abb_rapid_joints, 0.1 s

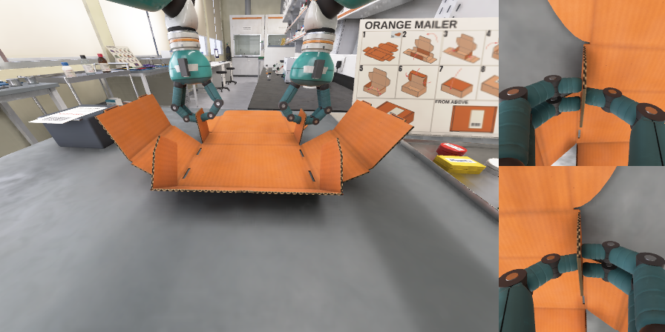R joints 96 34 -86 50 -75 82 -54, 592 -128 45, -10 6 -99, -4 -100 -6, 0, tips 0 -9 128, 12 6 130, -12 6 129. L joints 91 30 -71 46 -88 88 -58, 602 119 48, -9 -7 -99, -3 -100 7, 0, tips 0 9 128, 12 -6 130, -12 -7 129. Torso joints 472. Base. Head 0 34. Camera 196 0 192, 82 0 -57, 0 -100 0
T_ROB_R: MoveAbsJ [96.0,33.8,-86.0,50.2,-75.2,82.1,-53.6], vmax, fine, tool0;
T_ROB_R: g_MoveTo 0.0;
T_ROB_R: Set_thumb [0.0,-8.9,128.2];
T_ROB_R: Set_index [11.5,6.0,129.8];
T_ROB_R: Set_middle [-11.5,6.1,129.5];
T_ROB_L: MoveAbsJ [91.4,30.3,-71.2,45.7,-88.0,88.0,-58.3], vmax, fine, tool0;
T_ROB_L: g_MoveTo 0.0;
T_ROB_L: Set_thumb [0.0,8.5,128.2];
T_ROB_L: Set_index [11.5,-6.3,130.1];
T_ROB_L: Set_middle [-11.5,-6.7,129.4];
Set_torso [472.4];
Set_base [0.0,0.0,0.0];
Set_head [-0.1,34.4];

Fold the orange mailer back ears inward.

T_ROB_R: MoveAbsJ [96.0,34.5,-86.1,51.7,-75.5,81.4,-52.8], vmax, fine, tool0;
T_ROB_R: Set_thumb [0.0,7.1,117.2];
T_ROB_R: Set_index [11.5,-7.0,121.8];
T_ROB_R: Set_middle [-11.5,-5.9,121.5];
T_ROB_L: MoveAbsJ [91.3,30.8,-71.2,46.8,-88.2,87.6,-57.7], vmax, fine, tool0;
T_ROB_L: Set_thumb [0.0,-5.9,117.2];
T_ROB_L: Set_index [11.5,7.7,121.1];
T_ROB_L: Set_middle [-11.5,5.5,122.0];
Set_base [-0.1,0.0,0.0];
Set_head [0.0,34.3];
